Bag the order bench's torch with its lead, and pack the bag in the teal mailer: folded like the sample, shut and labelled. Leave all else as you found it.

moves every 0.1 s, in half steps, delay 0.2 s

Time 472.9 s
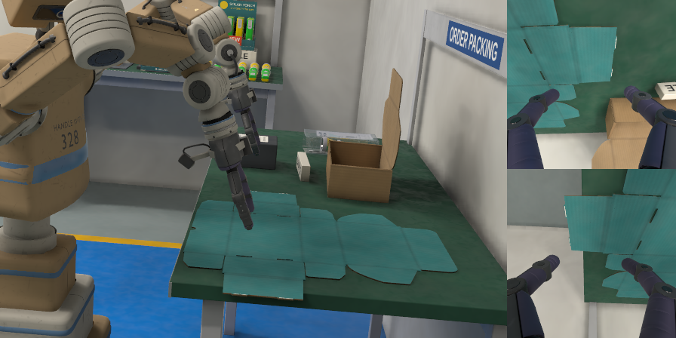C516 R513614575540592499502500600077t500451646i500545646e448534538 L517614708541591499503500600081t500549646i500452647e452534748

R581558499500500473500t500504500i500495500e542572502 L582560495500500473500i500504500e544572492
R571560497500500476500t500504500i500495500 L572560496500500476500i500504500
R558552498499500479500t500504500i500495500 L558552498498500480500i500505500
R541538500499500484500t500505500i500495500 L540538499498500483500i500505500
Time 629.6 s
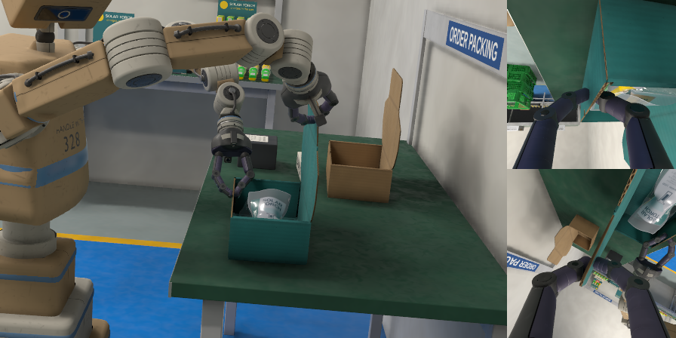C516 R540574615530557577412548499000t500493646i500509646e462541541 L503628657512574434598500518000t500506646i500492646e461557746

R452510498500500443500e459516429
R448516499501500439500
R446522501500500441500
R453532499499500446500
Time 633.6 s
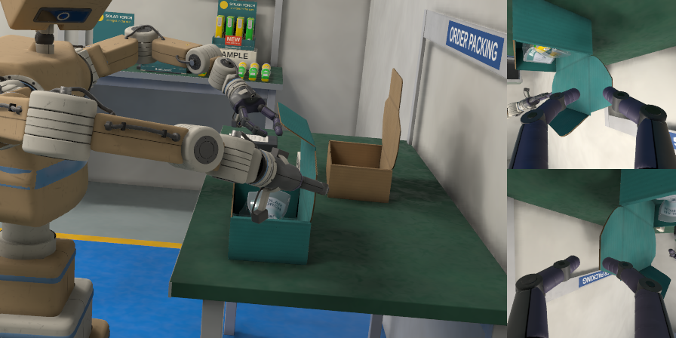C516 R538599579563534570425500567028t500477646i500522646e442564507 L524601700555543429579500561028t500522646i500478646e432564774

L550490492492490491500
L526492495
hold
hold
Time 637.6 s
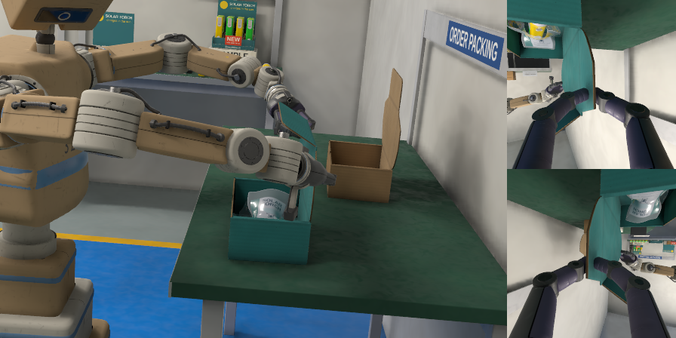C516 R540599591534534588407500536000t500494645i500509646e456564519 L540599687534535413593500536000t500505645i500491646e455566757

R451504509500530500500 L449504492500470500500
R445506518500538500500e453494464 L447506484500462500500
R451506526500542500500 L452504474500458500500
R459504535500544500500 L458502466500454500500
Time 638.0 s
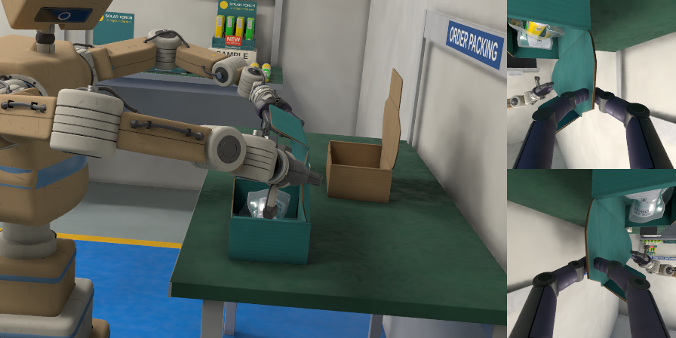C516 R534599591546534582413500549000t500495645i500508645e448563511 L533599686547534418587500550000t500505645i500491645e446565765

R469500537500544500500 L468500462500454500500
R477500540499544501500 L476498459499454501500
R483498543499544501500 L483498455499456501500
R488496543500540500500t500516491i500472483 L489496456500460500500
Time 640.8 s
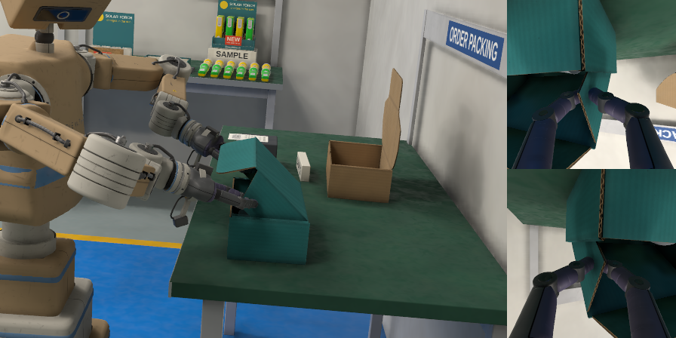C516 R511617605587534536461500592000t500496644i500509646e456582518 L511617672587534465537500593000t500503644i500490646e454582758

Lt500496498i500508496
Lt500501500i500499500
Rt500514493 Lt500503500i500497500
Lt500505500i500496500
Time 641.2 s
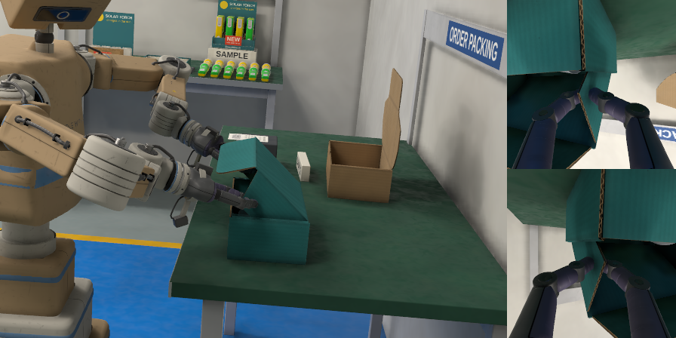C516 R511617605587534536461500592000t500496644i500509646e456582518 L511617672587534465538500593000t500504645i500489647e454582758

Lt500510501i500495500
Lt500511501i500497500
Lt500510501i500499500
L497500500500502500500t500505501i500501500
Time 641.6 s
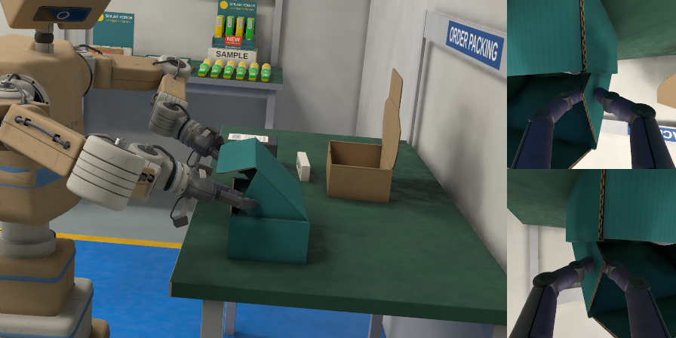C516 R511617605587534536461500592000t500496644i500509646e456582518 L511618672587534464538500593010t500512645i500485647e454582758

Rt500513494i500469480 L487498504500510500500t500499501
L477494513499522499500t500497500
L472486537499538499500
Re505488506 L476478560500548500500
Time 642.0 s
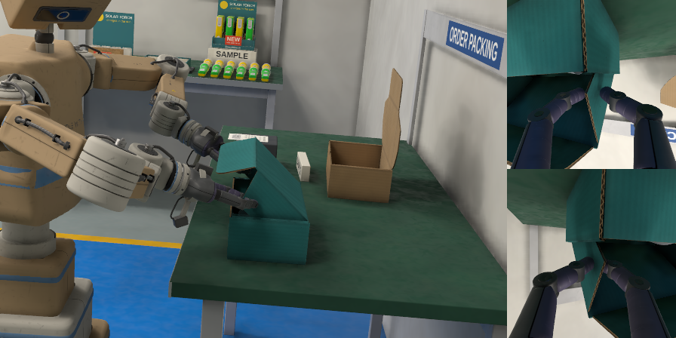C516 R511617605587534536461500592000t500496644i500509646e456582518 L509617672585534460543500590016t500518646i500485647e453582760

L501472569500550508500
L531466566501548521500
L566464542503536533500e523446487
L594462520504526540500e580438451
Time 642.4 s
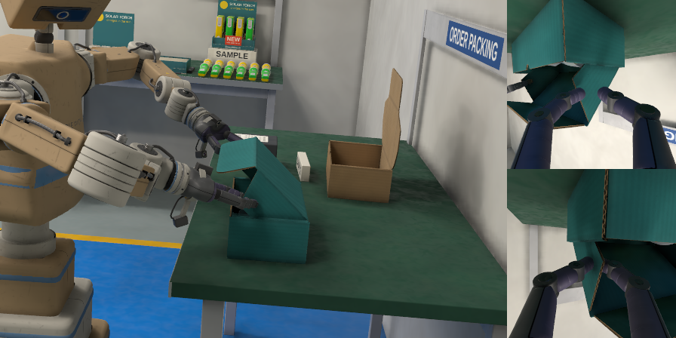C516 R511617605587534536461500592000t500496645i500509646e457581519 L507613683566536434570502571014t500516646i500485647e432575775

Ri500469479 L605464499505520544500
L595468486505516541500
L557478453503510527500
L519492423502504511500
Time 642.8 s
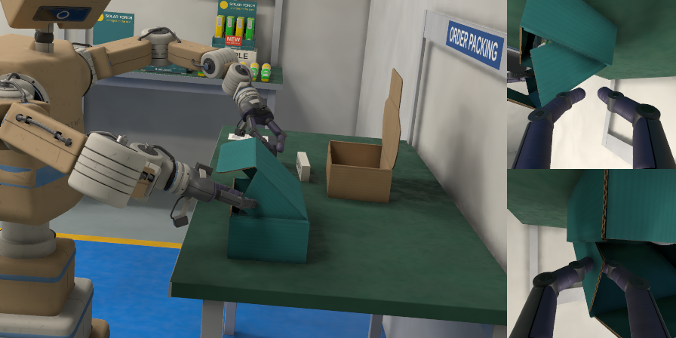C516 R511617606587534536461500592000t500496644i500509646e457582519 L527607687538553425579523557014t500516646i500485647e444564766

L495506412
L484514420
L482514454
L482512484
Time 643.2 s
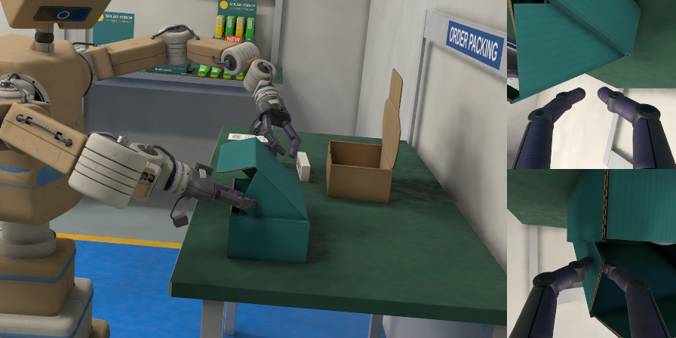C516 R511617605587534537461500592000t500496644i500509646e457582519 L531607671531558424579530554014t500516646i500485647e457560753

L489506500
hold
Rt500513494i500468478 Li500499500
hold
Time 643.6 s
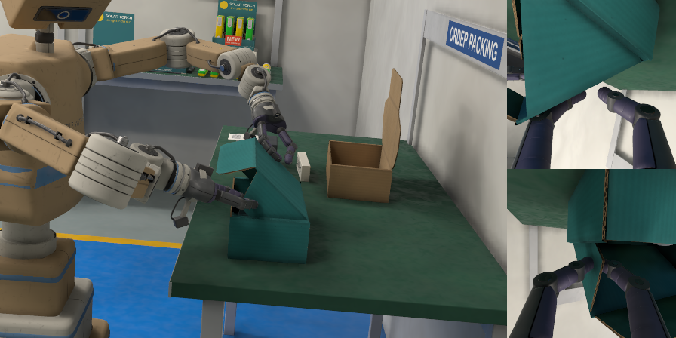C516 R512617605587534537461500592000t500496644i500509646e457582519 L528609667531557424578529555013t500516646i500486647e458562752

Rt500510496i500475485 Lt500495500i500505500
Rt500503499i500491496
Rt500499500i500501500
Rt500497500i500503500 Lt500495500i500505500
Rt500495500i500505500 Lt500495500i500505500
Rt500491500i500505499 L497500503i500506500
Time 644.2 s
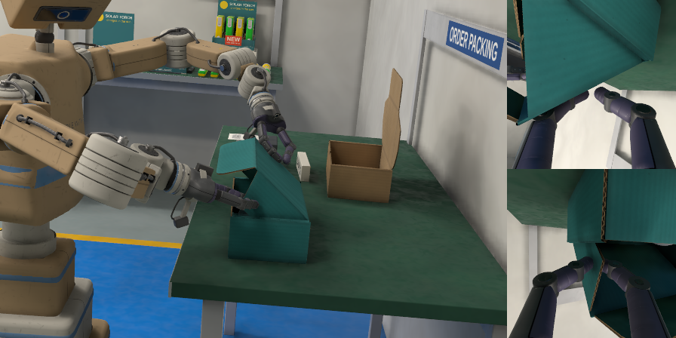C516 R512617606587534537461500592000t500495645i500510647e457582519 L528609667531557424578530555005t500511646i500490647e458562752

Rt500491501i500503500 Li500504498
Lt500492497i500513494
Rt500498501 Lt500490495i500516492
Lt500496498i500506498
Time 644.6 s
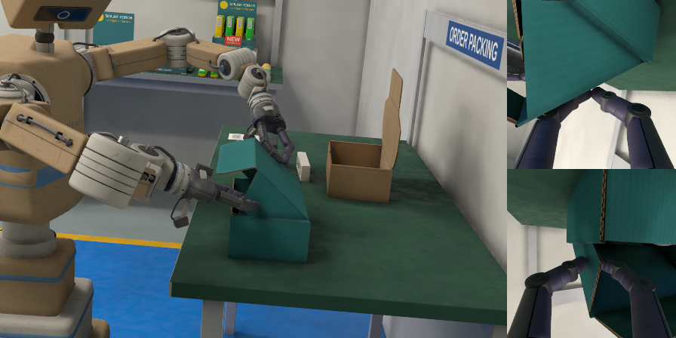C516 R512618606587534537461500592013t500486645i500515646e457582519 L528609667531557424578529555000t500507646i500493647e458562752

R496498498500498500500
R487498495500490500500 Lt500498499i500505498
R476496489500480500500
R472490469499466499500 Li500505498
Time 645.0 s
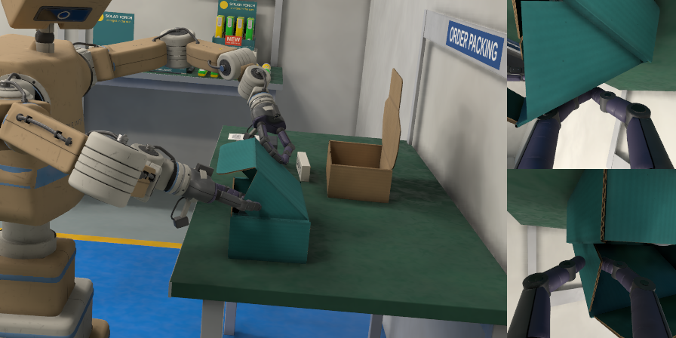C516 R511617606586534538459500591015t500484646i500515647e456581519 L528609667531557424578529555000t500507646i500494647e458562752

R471480451500456500500
R473464435497456506500
R480446437491464514500i500497499
R486422464479484527500
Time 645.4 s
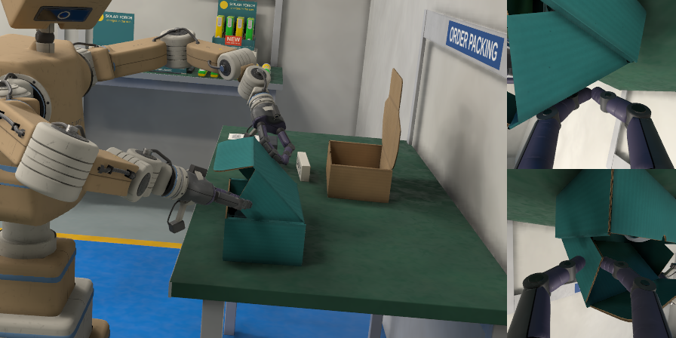C516 R506615599573534559437500578017t500484646i500517647e441576506 L528609667531557424579529554000t500507646i500494647e458562752

R489404500469506537500 Li500504498
R486410535466524537500e576338585
R480428564472534531500i500501500e577324625
R475458588482540519500i500502501e567344656 Lt500498498
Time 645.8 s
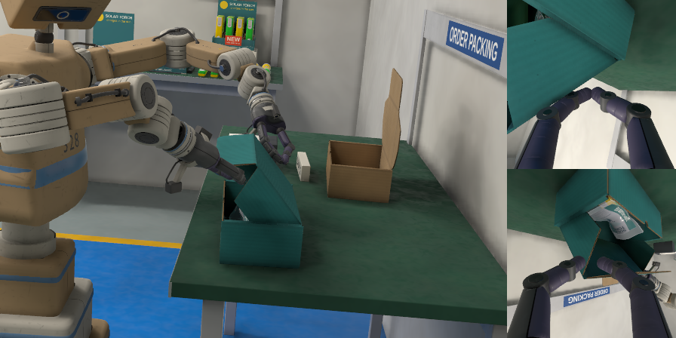C516 R502599594560557557432498573014t500484646i500515647e433560503 L528609667531558424579529555000t500507646i500494647e458562752

R470486606491540508500e556374682
R474502614496532504500i500505502e541406690
R481508612497524503500
R491514606499514501500i500505501 L497498500500500500500
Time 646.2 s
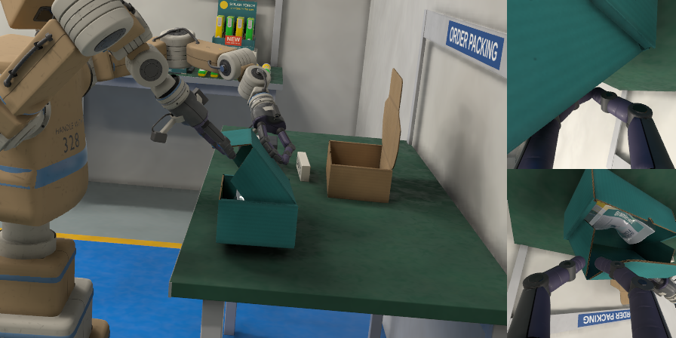C516 R497593612564570533454500589012t500484646i500512646e446528534 L528609667531557424579529554000t500508645i500494646e458562752

R499518596
R501516581501500499500
R500512562t500504499i500499500
R500506538 L497496494
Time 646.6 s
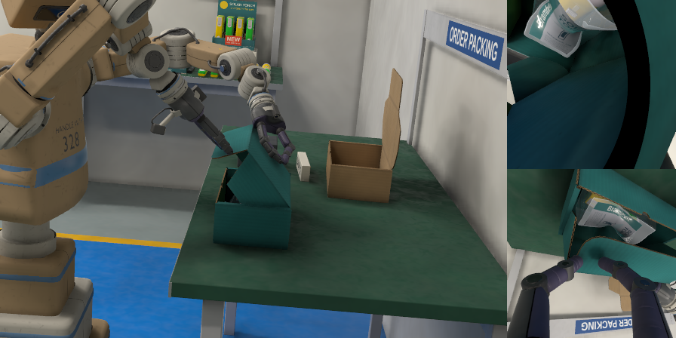C516 R496596633565571525463501593021t500480647i500517647e451520566 L528609667531558424579530554000t500508645i500494646e458562752

R500500508t500503499
R499498499
hold
Lt500498499i500503498
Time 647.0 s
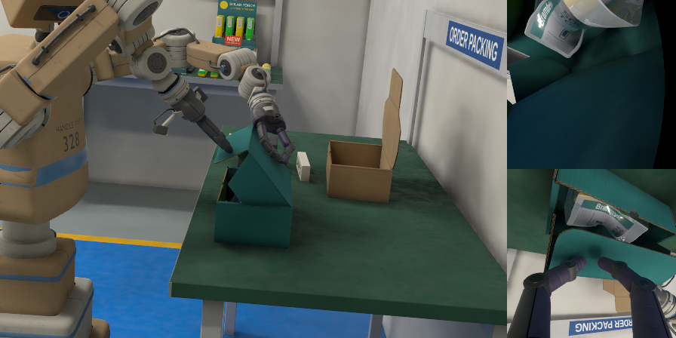C516 R496598640566571526463500593014t500485646i500515647e452522575 L528609668530557424579530554000t500508645i500494646e458562752

L497496500
Rt500499501 L498494513500500500500
L497492530i500503499
L497490544500502500500
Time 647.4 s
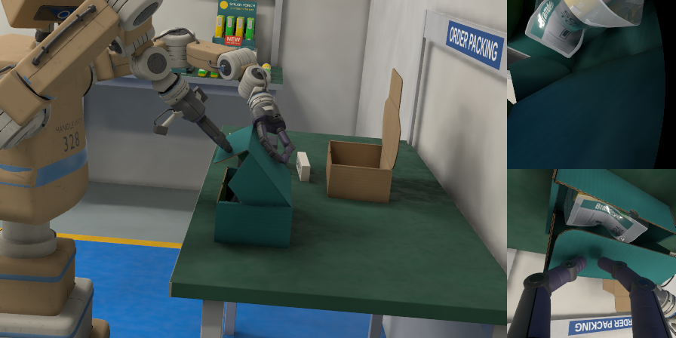C516 R496598640566571527462500593013t500486645i500515647e452522575 L528609668530557424579530554000t500508645i500494646e458562752

Rt500498501 L495488554500504500500
L495488556500504500500
Rt500498501 L494490552500504500500e482488516
L493494542e485492514
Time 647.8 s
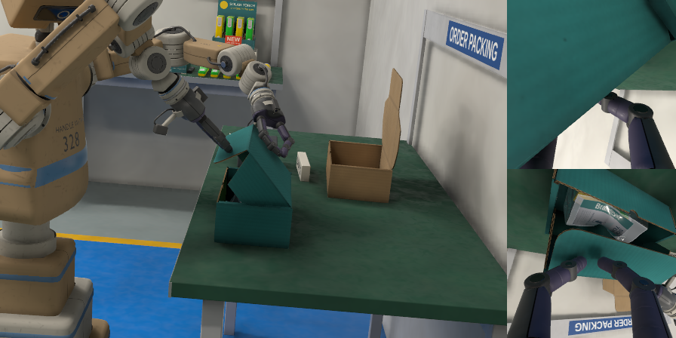C516 R496598640566571527462500593013t500486646i500515647e452522575 L527607678529557423580530552000t500508645i500494646e455562756

Rt500497501 L489500529
L489504518
L491506511
R493488498 L494502505
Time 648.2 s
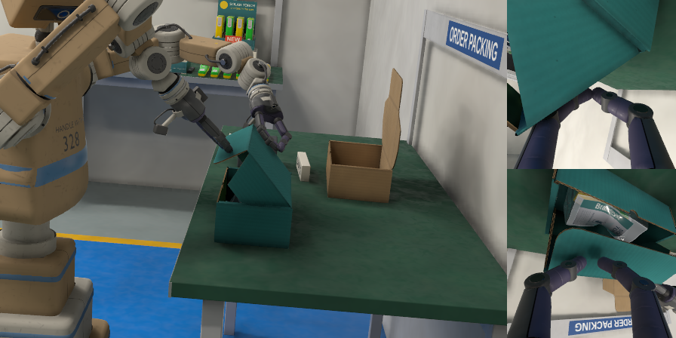C516 R496598640566571527462500593014t500485646i500515647e452522575 L526607687528557423580530551000t500508645i500494646e451561760

R486478499t500498500 L496500501
R476472509500496500500e480484502 L493500498
R471474521500494500500t500501500 L489502500
R470486538500490500500 L489502500
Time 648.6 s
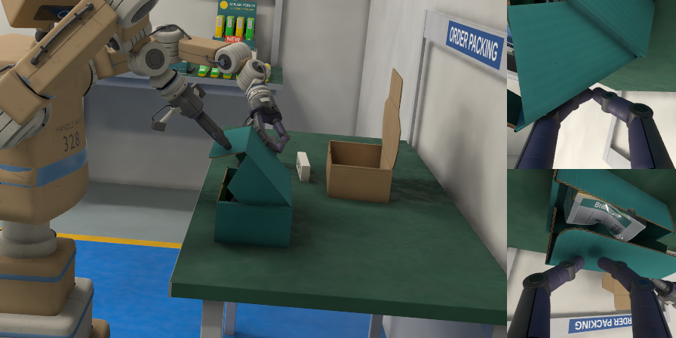C516 R495595640566571527462500593016t500483647i500515647e451520575 L525608688528557423580530551000t500508645i500494646e450561761

R474502551500486500500 L490504498
R485510557500486500500
R498512557500490500500 L496500498
R504510548501494499500 L496498498
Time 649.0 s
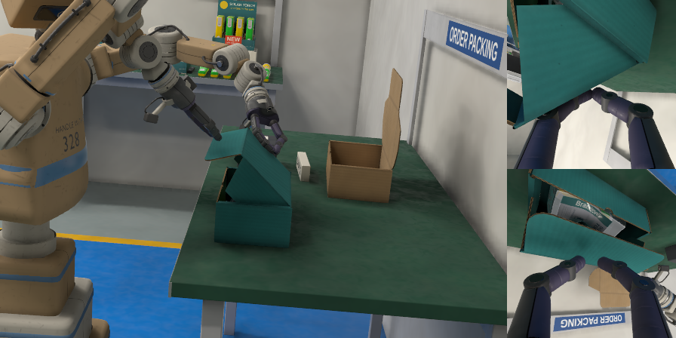C516 R489594650563571532455501589015t500484647i500515647e448519579 L524609688528557423580530551000t500508645i500494646e449562762

R503506533501496499500
R499502517
hold
hold
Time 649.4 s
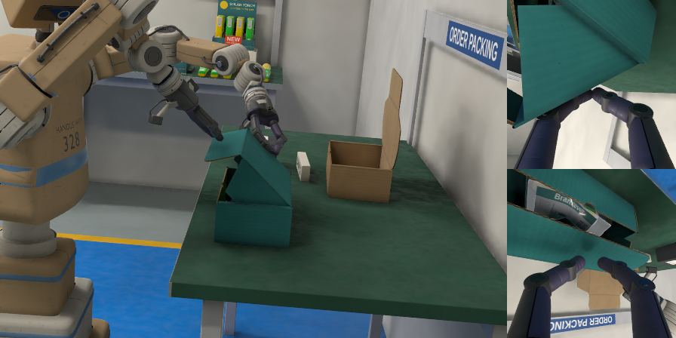C516 R490596660562571534451500587015t500484647i500515647e450522587 L524609688528557423580530551000t500508645i500494646e449562762

R497498497
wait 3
R496496496
hold
hold
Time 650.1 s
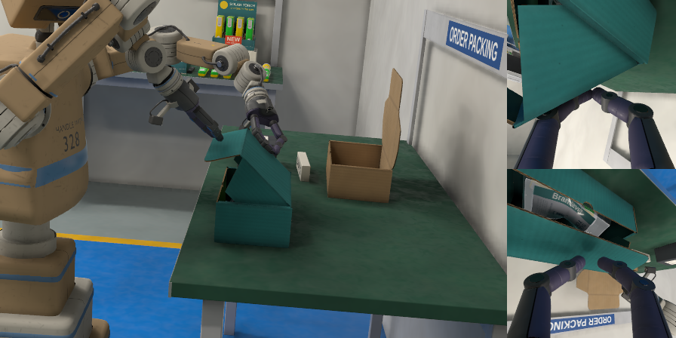C516 R490596660562571535451500587015t500484647i500515647e450523588 L524609688528557423580530551000t500508645i500494646e449562762

hold
R501508499500498500500t500506500i500495500
R503516500
R503520500t500506500i500494500e507510507 L497498500
R501522499t500506500i500494500 L494498503
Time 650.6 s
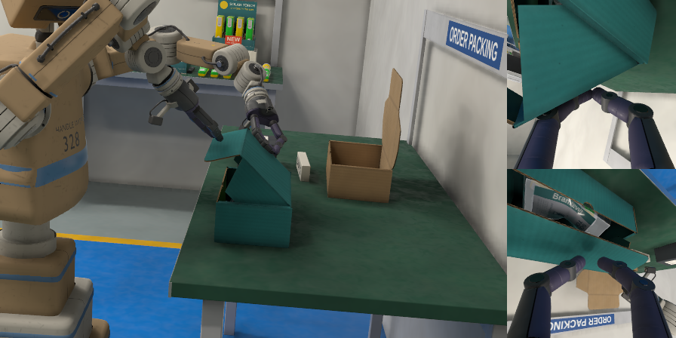C516 R490597660562571535450500587013t500485647i500515647e450523587 L523609688528557423580530551000t500508645i500494646e449562762

R506524497t500506500i500494500
R509530498t500502499i500498499 L496498498
R511534498t500505498i500492497 L496500498
R513534496t500509496i500486494 L493500498
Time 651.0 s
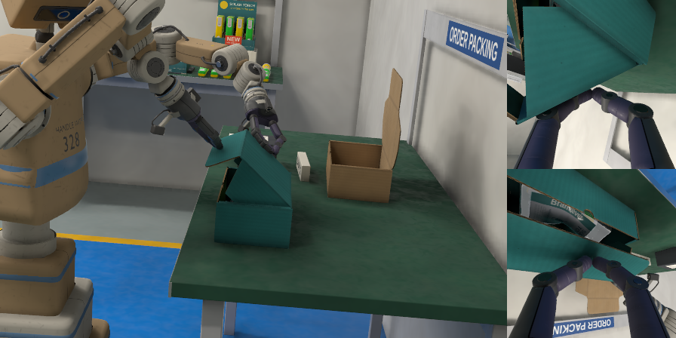C516 R491602660561571535450500587000t500493647i500508647e452525589 L523609688528557423580530551000t500508645i500494646e448562763

R516532496t500512495i500482492 L493502498
R517530498t500509496i500486494 L493502498
R517528498t500502499i500494498 L490504498
R516522496 L490506498
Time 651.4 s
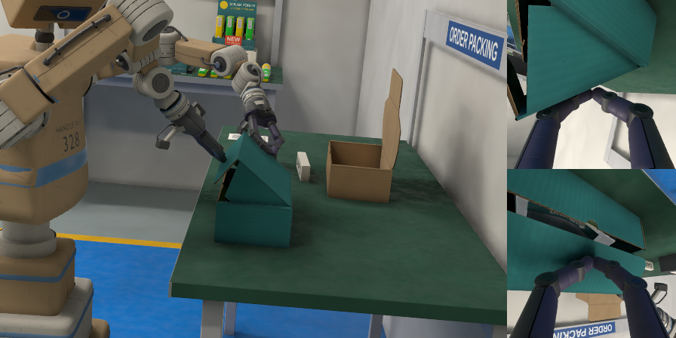C516 R494610660561571535450500587000t500496646i500507647e456530590 L522610688528557423580530551000t500508645i500494646e448562763

R509514498t500501499i500494497 L493504498
Ri500494497
R500498497t500501499
Rt500501499
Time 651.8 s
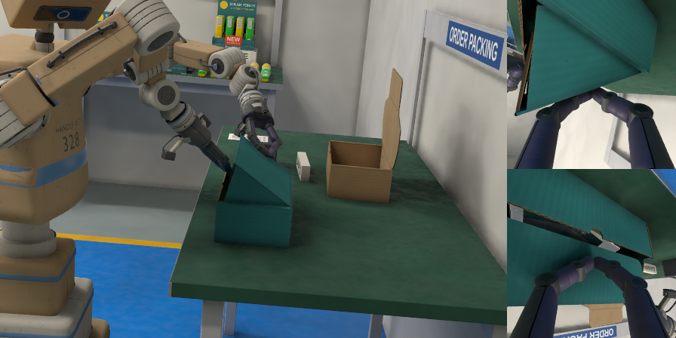C516 R497615660561571535450500587000t500496645i500508647e458534591 L521612689528557423580530551000t500508645i500494646e447563764

R500498497i500495498 L497498497
R502506496 L493504495501500499500
R502514493t500500499 L489508494
R497514494t500503498i500490495e514520498 L486512494i500502499
R492512497t500507496i500484492e516522499 L487514495
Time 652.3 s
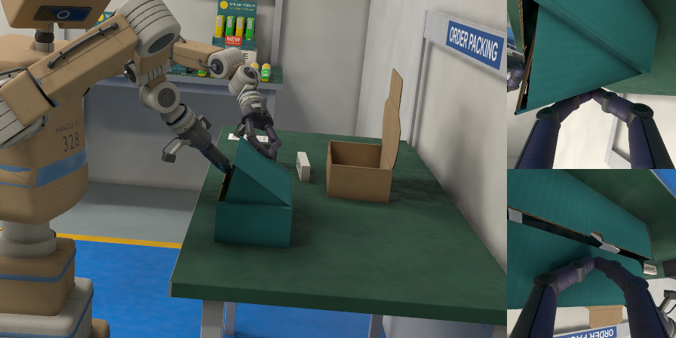C516 R497616660561571535450500586000t500496644i500509647e459534591 L520612688528557423581529551000t500508645i500495646e447563764

R492506497t500505497i500488494e513518499 L489514497503500500500
R492496497t500499500i500497499e510514496 L489512497t500495498i500504499
R489484500e507508493 L489512497t500491496i500510495
R485472498500500500500t500499500 L489514497t500488495i500513494
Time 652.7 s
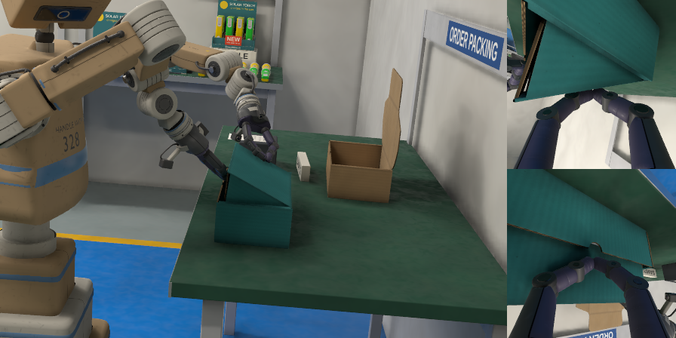C516 R496619659561571535450500586000t500496644i500507646e461538591 L519614688529557423581529552000t500509645i500496645e446564765

R488458492495500507500t500501500i500495498 L489516497i500514493
R492452486492502515500 L489516497
R511468479486504523500t500501500i500497499 L489514497
R531490477485504528500 L490514498
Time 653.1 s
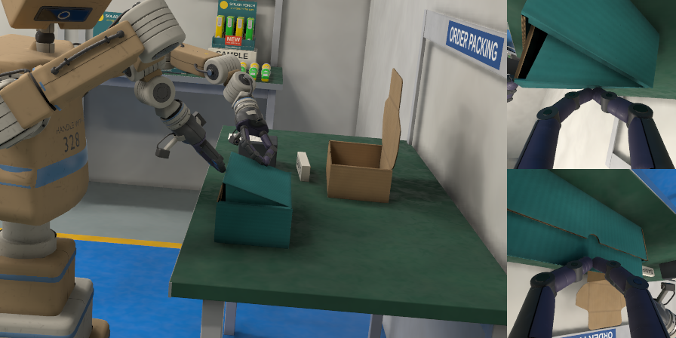C516 R494613658558574534450500586000t500494644i500507646e461537589 L518617688529558424581528552000t500507645i500496645e445565766

R538516482489506524500 L493514498t500488495i500515493
R533532486494506514500t500501499 L493514498t500488496
R517534492497504506500 L493512498
R504532496 L494508497t500496498i500506497
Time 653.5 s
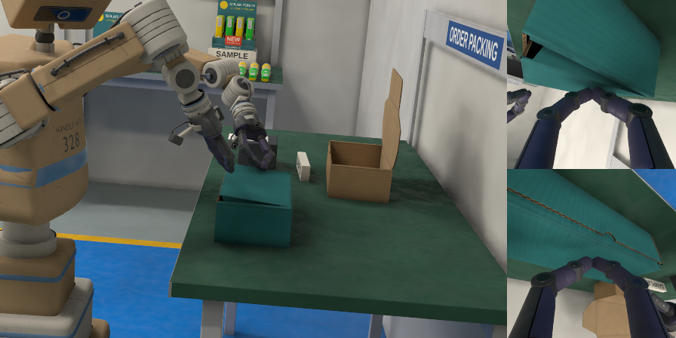C516 R500614654545586524453500588000t500494645i500507646e462536586 L517620688529558424581528552000t500507645i500496646e445567766

R500526497 L496504498t500498499i500503499
R499520499 Lt500499499
R497510500500500500500 Lt500497498i500506497
hold
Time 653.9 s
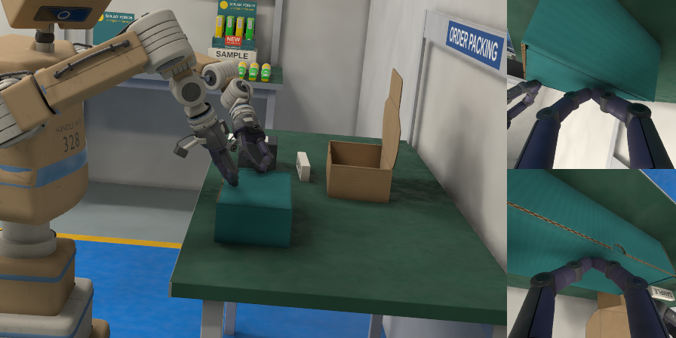C516 R502621654545587523454500589000t500493644i500507646e465541587 L517621688529558424581528552000t500507646i500494646e445567766

Rt500504499i500495498 Lt500493496i500512494
Rt500509497i500488495 Lt500491495i500514492
R497496497t500511496i500485493 L497496500t500495497i500509495
R498484491 L497480503t500500499i500502499
R498466486t500510496i500484493 L497460508
R494446476500502500500t500510496 L488440516504492504500i500501500
